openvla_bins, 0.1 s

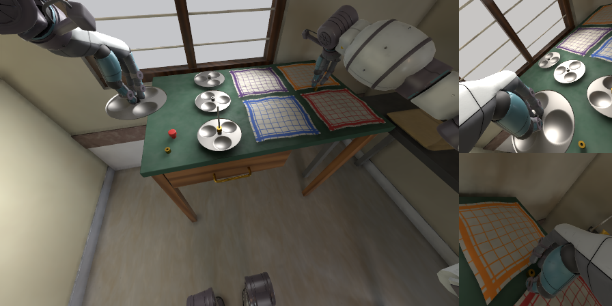R 416 -337 720, -1 60 80, 78 -50 38, 29, tips 22 33 153, 34 83 154, 9 83 154. L -257 -155 407, 0 59 81, -3 81 -59, 2, tips 22 -46 152, 34 -69 155, 9 -69 154. Base. Head -14 54. Camera 1228, 0 -59 -81

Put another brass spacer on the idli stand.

128 129 129 128 128 128 58 128 127 128 128 128 128 128 128 128 128 128 128 128 128 128 0 128 128 128 128 128 128 128 128 128 128 128 128 128 128
